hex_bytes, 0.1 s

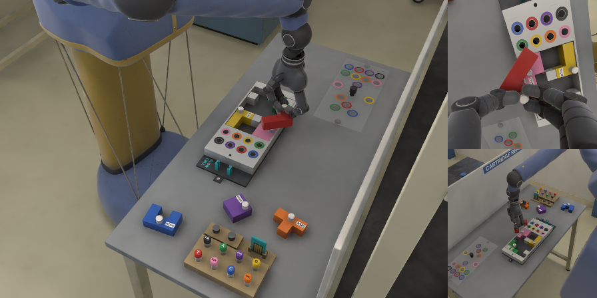R 187 946 1026, -1 100 2, -65 -2 76, 4, tips 0 -15 158, 15 8 159, -15 13 160. Base. Camera 1916, 1 74 68, 100 -1 0

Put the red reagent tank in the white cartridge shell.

7E58EA8047F07E698BFFF800800800800800800800800800800800800
